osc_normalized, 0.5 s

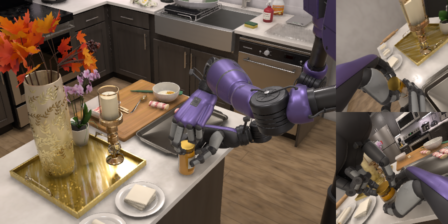R 665 -194 79, 80 46 -39, 50 -87 0, 64, tips 27 34 218, 42 123 219, 11 126 219, -18 75 98, -39 73 89. L 666 -191 146, 0 -1 -100, -77 -64 0, 59, tips 27 -39 217, 42 -124 219, 10 -124 219, -17 -75 98, -39 -73 89. Camera 925 1186 1149, -11 -85 -52, -99 14 -1

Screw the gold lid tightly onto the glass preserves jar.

[0.000, 0.000, 0.000, 0.000, 0.000, 0.000, 0.42, -0.008, 0.001, 0.002, 0.000, 0.000, 0.000, 0.000, 0.000, 0.000, 0.000, 0.000, 0.000, 0.000, 0.000, 0.000, 0.002, 0.006, -0.010, 0.017, 0.004, -0.469, 0.47, 0.000, 0.000, 0.000, 0.000, 0.000, 0.000, 0.000, 0.000, 0.000, 0.000, 0.000, 0.000, 0.000, 0.000, 0.000]
